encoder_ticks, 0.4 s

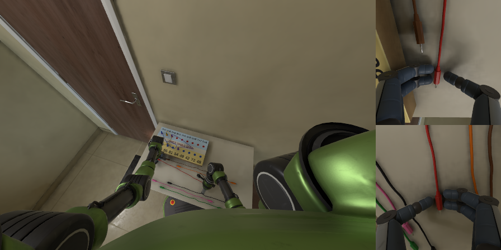R joints -1 -27 92 27 -96 40, 186 -169 0, 0 0 -100, 73 -68 0, 17, tips 0 -17 129, 12 17 131, -12 17 131. L joints -15 15 51 -15 -101 -21, 446 148 2, 3 -2 -100, -78 62 -3, 17, tips 0 18 130, 12 -16 130, -12 -17 131. Torso joints 771. Base. Camera 96 -14 1003, 53 -12 -84, -22 -98 0
2033,1743,3094,2352,959,2499,17,0,-17,129,12,17,131,-12,17,131,1874,2217,2631,1882,894,1804,17,0,18,130,12,-16,130,-12,-17,131,771,0,0,2048

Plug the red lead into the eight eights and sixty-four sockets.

2032,1744,3092,2351,963,2499,18,0,-18,130,12,17,131,-12,17,131,1873,2237,2588,1877,894,1805,17,0,18,129,12,-17,130,-12,-18,131,770,0,0,2048
